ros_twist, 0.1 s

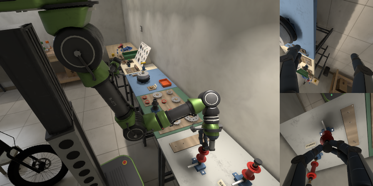R 476 -417 1024, 0 0 -100, 43 90 0, 15, tips 0 -16 145, 12 16 146, -12 17 146. L 377 609 955, 33 34 -88, -94 6 -33, 126, tips 0 75 145, 12 -74 147, -12 -74 147. Camera 61 -650 1620, 33 76 -56, 89 -44 -8

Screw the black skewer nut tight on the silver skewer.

right_twist: {linear: {x: 0.000, y: 0.000, z: 0.000}, angular: {x: 0.00, y: 0.00, z: 0.00}}
right_gripper: {position: 0.000}
right_thumb: {thumb_x: 0.000, thumb_y: 0.000, thumb_z: 0.000}
right_index: {index_x: 0.000, index_y: 0.000, index_z: 0.000}
right_middle: {middle_x: 0.000, middle_y: 0.000, middle_z: 0.000}
left_twist: {linear: {x: 0.000, y: 0.000, z: 0.000}, angular: {x: 0.00, y: 0.00, z: 0.00}}
left_gripper: {position: 0.126}
left_thumb: {thumb_x: 0.000, thumb_y: 0.000, thumb_z: 0.000}
left_index: {index_x: 0.000, index_y: 0.000, index_z: 0.000}
left_middle: {middle_x: 0.000, middle_y: 0.000, middle_z: 0.000}
